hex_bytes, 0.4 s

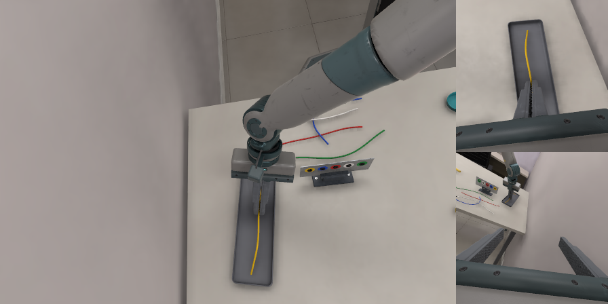R -170 431 864, -17 40 -90, -93 -37 1, 128. L -56 702 209, -16 91 -38, -99 -12 12, 3. Camera 728, -16 87 46, 98 18 0

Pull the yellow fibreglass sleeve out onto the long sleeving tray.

8008008008008008000007FE8047F5800800800DCB
